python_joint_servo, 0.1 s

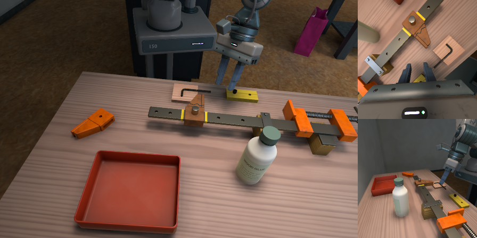R joints 21 35 50 105 -56 55 -65, 585 87 94, 25 -22 -94, -84 -54 -9, 32. Torso joints 467. Camera 1030 -160 475, -65 18 -74, 20 98 5
arm.servo_j([0.360, 0.617, 0.864, 1.837, -0.985, 0.968, -1.133])
arm.gripper.move(0.032)
torso.move(0.467)

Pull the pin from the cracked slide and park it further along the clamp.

arm.servo_j([0.326, 0.574, 0.751, 1.871, -1.235, 0.936, -1.145])
